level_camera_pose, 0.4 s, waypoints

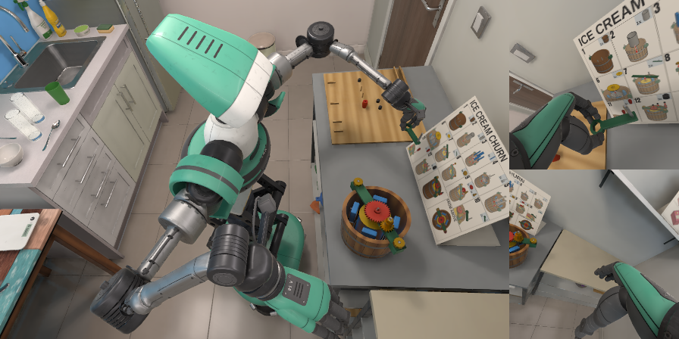R 21 573 126, 0 100 0, 95 0 -33, 96, tips 15 -12 123, 21 106 124, 4 106 125, -13 107 122, -28 104 102. L 464 847 784, 1 100 1, -91 1 -42, 22, tips 15 -26 124, 24 -63 126, 6 -63 125, -10 -43 56, -22 -42 51. Base. Camera 1004, -10 80 60, 99 13 0
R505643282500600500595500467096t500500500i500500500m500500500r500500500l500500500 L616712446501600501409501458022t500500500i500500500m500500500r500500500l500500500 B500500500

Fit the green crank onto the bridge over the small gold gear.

L600703411500600500411500454007t502479494i498510497m500508497
